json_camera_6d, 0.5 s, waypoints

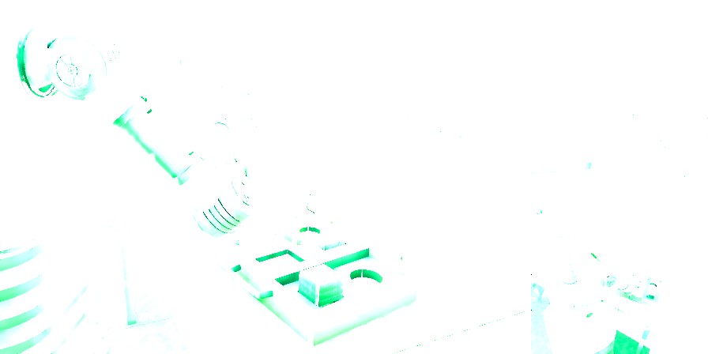R 41 -63 1256, 4 61 79, 99 5 -9, 30, tips 15 16 124, 15 77 125, 7 44 74, -10 40 66, -22 39 60. Base. Camera 495, 2 -95 -31
{"arm": {"position": [0.041, -0.063, 1.256], "rotation": [0.095, -0.791, 0.605, 0.995, 0.053, -0.087], "gripper": 0.030, "thumb": [0.015, 0.016, 0.124], "index": [0.015, 0.077, 0.125], "middle": [0.007, 0.044, 0.074], "ring": [-0.010, 0.040, 0.066], "little": [-0.022, 0.039, 0.060]}, "base": [0.000, 0.000, 0.000]}

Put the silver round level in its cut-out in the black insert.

{"arm": {"position": [0.095, -0.060, 1.331], "rotation": [-0.114, -0.810, 0.575, 0.987, -0.029, 0.156], "gripper": 0.040, "thumb": [0.015, 0.009, 0.124], "index": [0.015, 0.084, 0.125], "middle": [0.007, 0.044, 0.074], "ring": [-0.010, 0.040, 0.065], "little": [-0.021, 0.039, 0.059]}, "base": [0.000, 0.000, 0.000]}
